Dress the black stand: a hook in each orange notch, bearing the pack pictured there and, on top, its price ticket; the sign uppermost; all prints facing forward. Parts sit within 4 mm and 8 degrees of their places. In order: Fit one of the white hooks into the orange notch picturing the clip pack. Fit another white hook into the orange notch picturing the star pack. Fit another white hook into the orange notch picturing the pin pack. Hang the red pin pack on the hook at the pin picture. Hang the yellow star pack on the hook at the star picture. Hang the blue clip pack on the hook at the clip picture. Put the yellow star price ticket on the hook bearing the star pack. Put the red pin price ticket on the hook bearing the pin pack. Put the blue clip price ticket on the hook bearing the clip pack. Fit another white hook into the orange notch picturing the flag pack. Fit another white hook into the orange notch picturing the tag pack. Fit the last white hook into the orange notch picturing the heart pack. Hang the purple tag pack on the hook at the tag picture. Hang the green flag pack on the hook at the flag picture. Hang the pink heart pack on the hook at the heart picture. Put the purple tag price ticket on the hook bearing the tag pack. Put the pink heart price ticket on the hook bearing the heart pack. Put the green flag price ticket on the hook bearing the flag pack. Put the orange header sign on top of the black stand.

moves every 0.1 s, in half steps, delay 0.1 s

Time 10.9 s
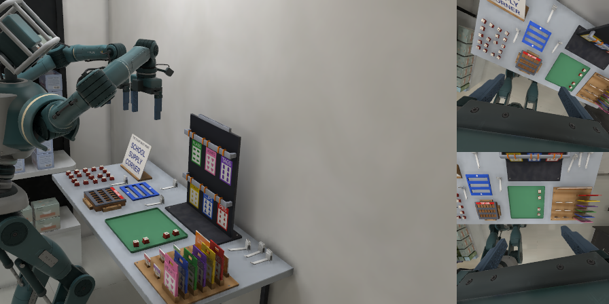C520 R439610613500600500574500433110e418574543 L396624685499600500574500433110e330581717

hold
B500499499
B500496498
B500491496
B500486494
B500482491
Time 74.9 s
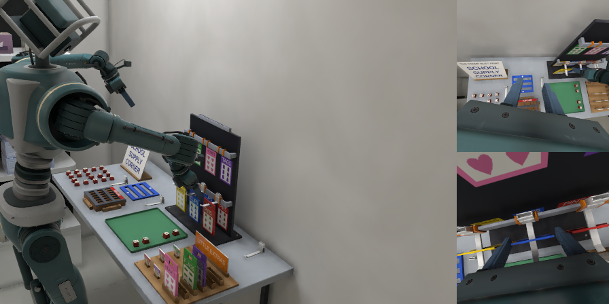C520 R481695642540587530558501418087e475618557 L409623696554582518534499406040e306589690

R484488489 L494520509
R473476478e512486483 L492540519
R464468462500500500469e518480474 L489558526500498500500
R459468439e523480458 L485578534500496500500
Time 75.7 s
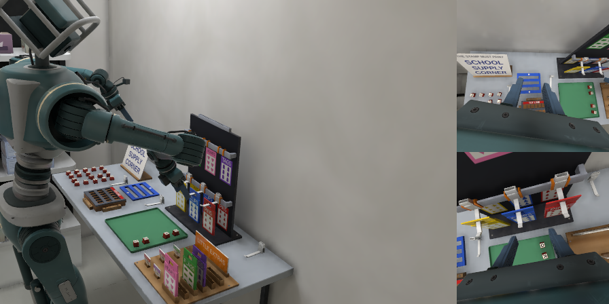C520 R470687624540587530558502418058e481614544 L405646706552583520538498407040e302592688

R494512396e508498411 L482596539498492504500
R500518394e503496408 L482596539500490503500
R503522395e496498405 L480598540500490503500
R506524398e490496404 L482596539498490504500
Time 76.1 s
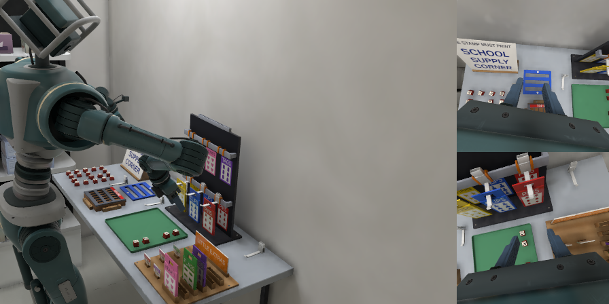C520 R468689602540587530558502418056e483613525 L401666715549585522544498410040e306593690

R506528398e484492406 L483596538498492504500
R505534401 L485598536498492501500
R506540402 L485598534498492501500
R506548405 L486598528
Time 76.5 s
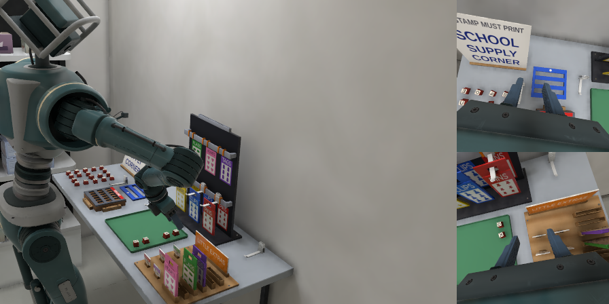C520 R469695580540586530558502418056e480612505 L398687723545586524549498413040e314596694

R506556412 L490596523500496503500
R507564432 L494588515
R504570452e490518490 L498572507
R504568475e498526514 L500550503
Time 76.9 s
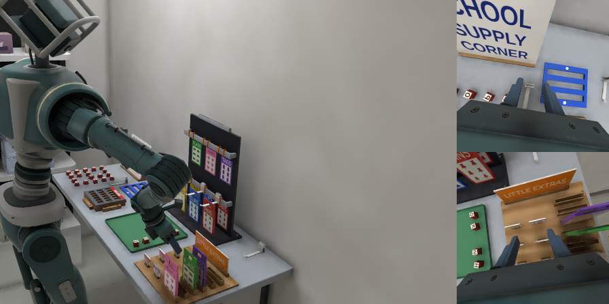C520 R471706562540587530558502418056e473613491 L396707728543587524552498415040e325604696

R502560493e501530522 L501530502
R500544500e500526520 L501514502
R500528500
R500514500
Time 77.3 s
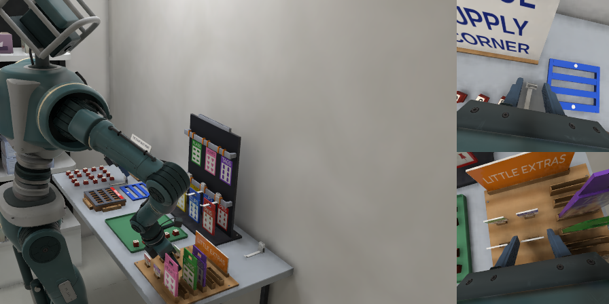C520 R471719559540587530558502418056e473618494 L396715728543587525553498415040e329609696

hold
hold
hold
R502498499500500500481
hold
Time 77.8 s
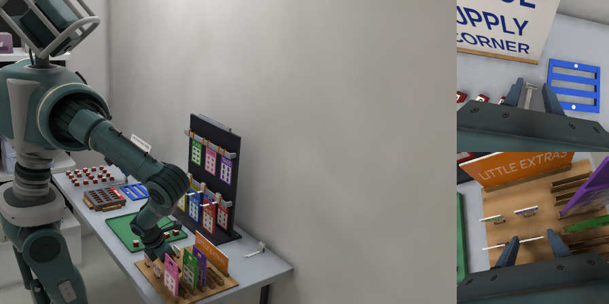C520 R471721559540587530558502418056e473619495 L396715728543587525553498415040e329609696

R500500500
hold
hold
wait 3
R500490500
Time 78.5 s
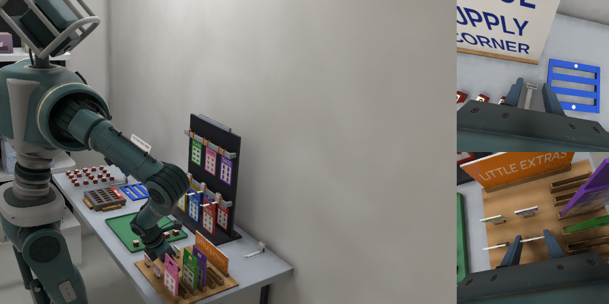C520 R471721559540587530558502418043e473619495 L396715728543587525553498415040e329609696

R500478500
R499460506
R499446516
R499434538e513474508
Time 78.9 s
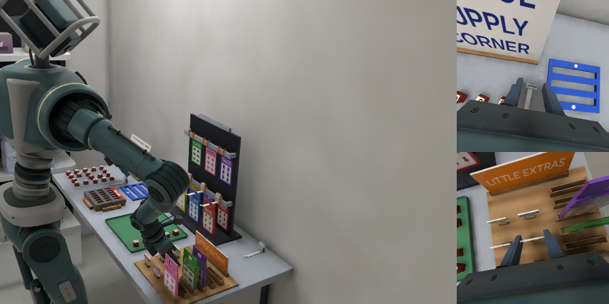C520 R471714560540587530558502418043e473617493 L396715728543587525553498415040e329609696

R497428560
R495430576
R494436585
R494442592498500501500e529494575
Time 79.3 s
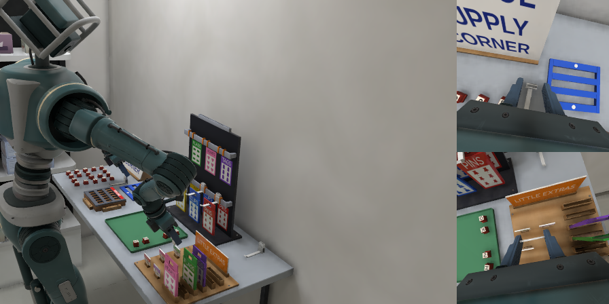C520 R470700573540587530558501418043e477613497 L396715728543587525553498415040e329609696

R494446595e528492584
R495448596e524490588
R495450596e518490587
R495452596498500501500e512490589
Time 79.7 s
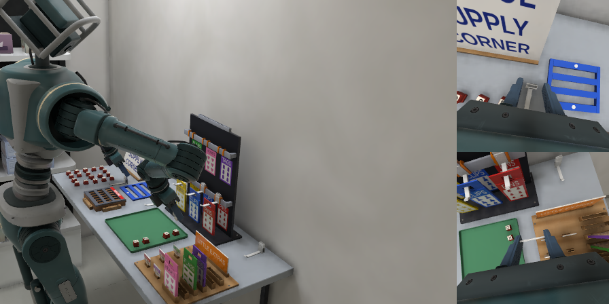C520 R469690590539587529558501418043e482611514 L396715728543587525553498415040e329609696

R496456598e506490588
R496458598e502484589
R496458601501500502500
R496460601
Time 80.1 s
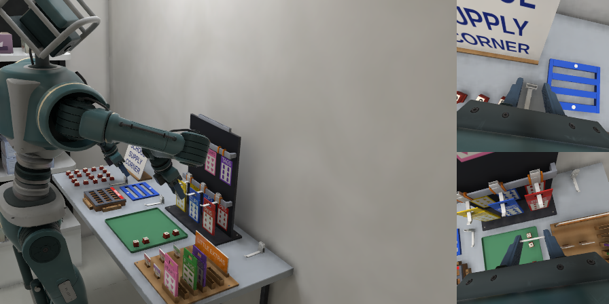C520 R468679613539588528558501418043e484609533 L396715728543587525553498415040e329609696

R497464602
R497470602498500501500
R501474604e472490586
R502480606e467488585
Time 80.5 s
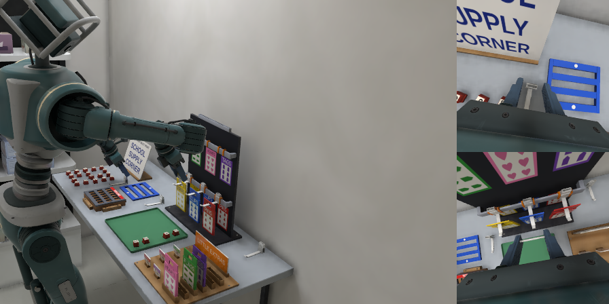C520 R467672635538589527557501418043e481607551 L396715728543587525553498415040e329609696

R505486606e460494583
R510496606e451502582
R514508602e445508579
R520526583
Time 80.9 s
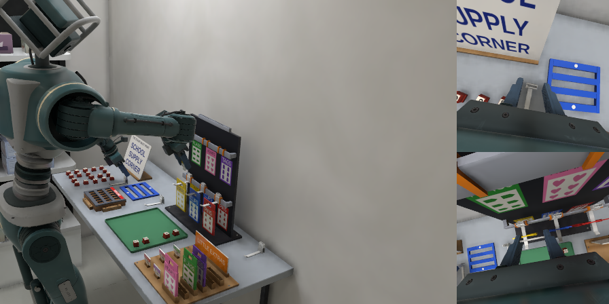C520 R468670655537589527557501418043e472606570 L396715728543587525553498415040e329609696

R522538559
R520536530
R514526512
R510514503
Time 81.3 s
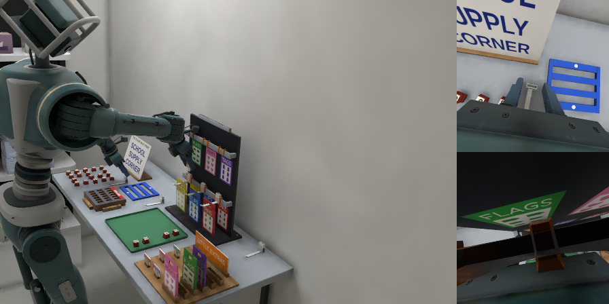C520 R472677668537589527557501418043e463609580 L396715728543587525553498415040e329609696

hold
R500502500
hold
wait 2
R500502500498500501500
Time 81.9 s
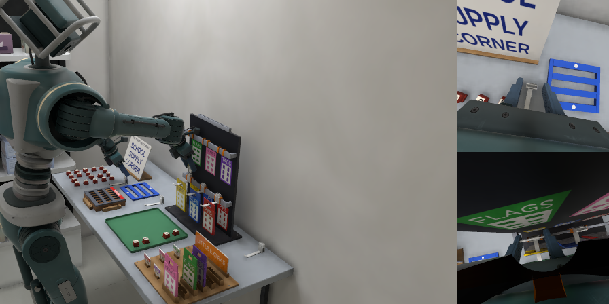C520 R473678668538589527558501418043e462611581 L396715728543587525553498415040e329609696

R500506500
R500508500500500503500
R500510500
R500510500
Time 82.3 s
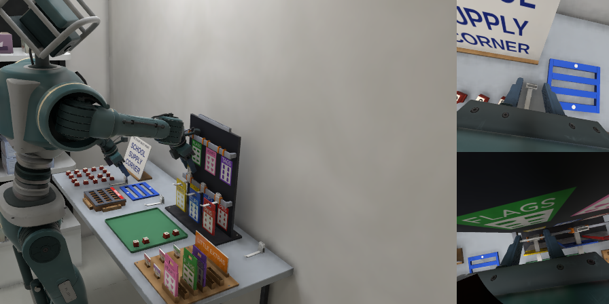C520 R473679669536589527558501418043e462611581 L396715728543587525553498415040e329609696

R497510500
R499510498
R500510500
R500508500
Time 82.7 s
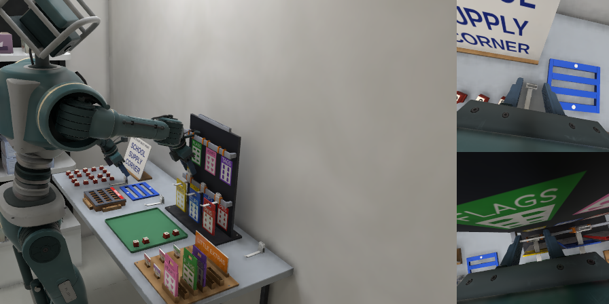C520 R473681668536589527558501418043e461612581 L396715728543587525553498415040e329609696

hold
hold
hold
R500502500500500500514
hold
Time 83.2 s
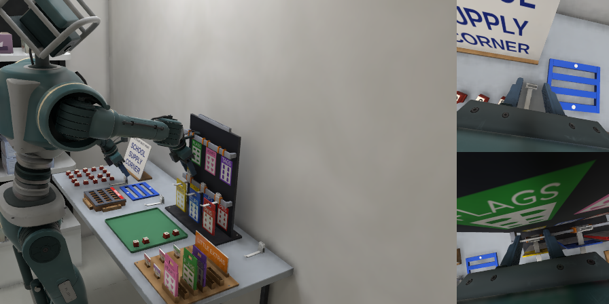C520 R473682668536589527558501418043e461613581 L396715728543587525553498415040e329609696

hold
hold
hold
hold
R494492495
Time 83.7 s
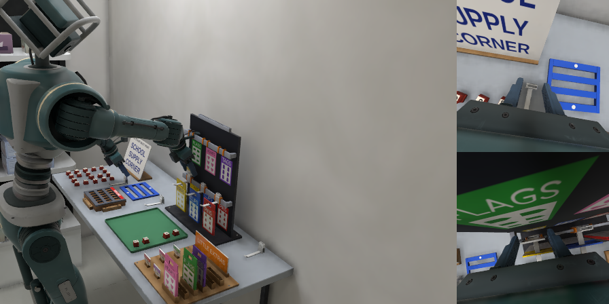C520 R473682668536589527558501418057e461613581 L396715728543587525553498415040e329609696

R486484488
R473472478
R463466465
R460470440
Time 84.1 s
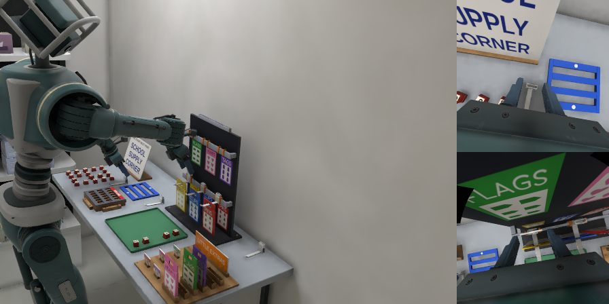C520 R469678665536589527558501418057e464612579 L396715728543587525553498415040e329609696

R462482416e547484447
R468496401
R474508396499500498500
R480520394
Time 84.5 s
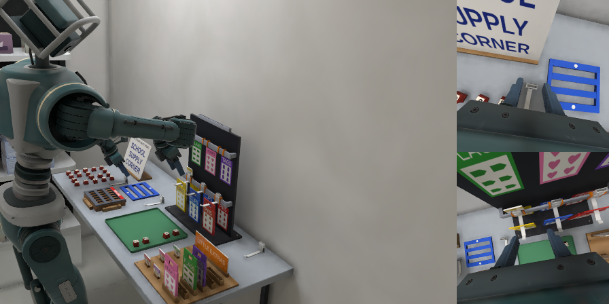C520 R462674650537589528558502418057e473609568 L396715728543587525552498415040e329609696

R483524395
R486528395500500500500e527508427
R489528396
R492530396500500497500
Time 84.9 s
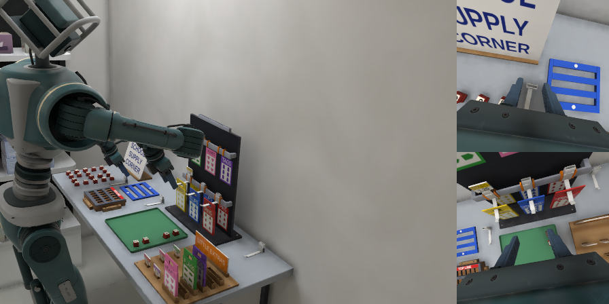C520 R458679626537588528558502418057e480611552 L396715728543587525553498415040e329609696

R492532396
R494534396e509512423
R496536398e505510421
R494536399502500499500e500510417
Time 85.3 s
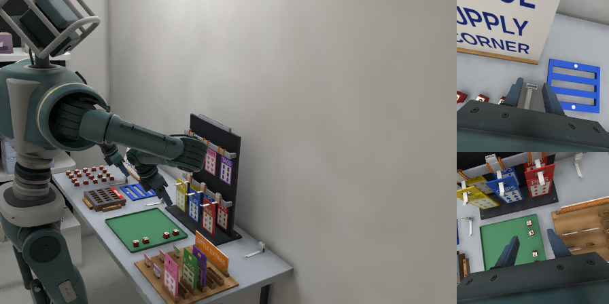C520 R457685606539588529558501418057e482614536 L396715728543587525552498415040e329609696

R494538399e493512415
R492540400e489512416
R490544404e485512421
R484552409500500497500e475524421
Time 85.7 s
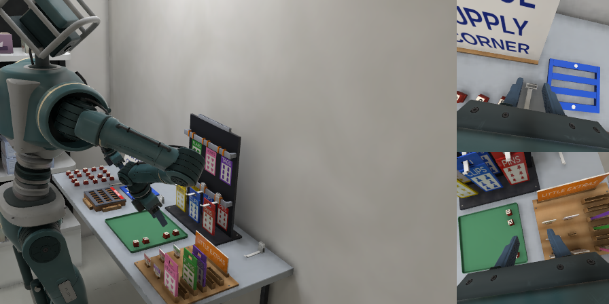C520 R455693585539587530558502418057e481616518 L396715728543587525553498415040e329609696

R477560417e469534426
R475568434e470538450
R479574456e469544469
R489570478e475542486
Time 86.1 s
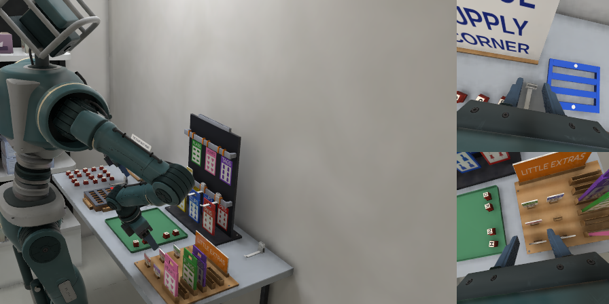C520 R450707567540587530558501418057e475622503 L396715728543587525553498415040e329609696

R497562492e482534503
R500546500e491522512
R500530500e496512511
R500514500
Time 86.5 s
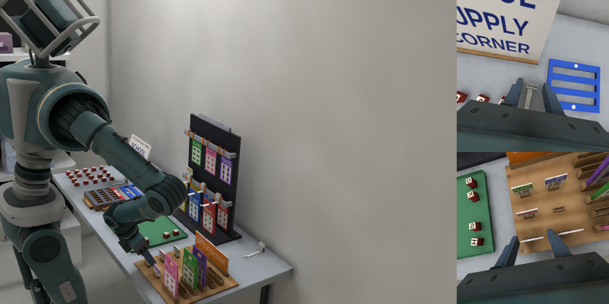C520 R449719565540586530558501418057e471629503 L396715728543587525553498415040e329609696

hold
R500500500
hold
R500500500500500500481
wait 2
